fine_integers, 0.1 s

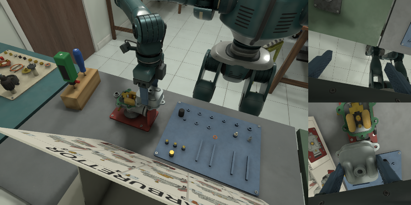R 479 -280 161, 1 0 -100, -100 2 -1, 64. L 331 366 308, 0 0 -100, 0 -100 0, 110. Base. Camera 861 -113 563, -63 -25 -73, -37 93 0
47933,-28008,16075,-21966,22326,-87,6359,33113,36608,30759,31399,22,-9,11000,0,0,0

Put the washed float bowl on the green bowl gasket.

46916,-32834,16375,-21992,22361,-92,5363,33109,36609,30743,31408,21,-7,11000,-1,0,1
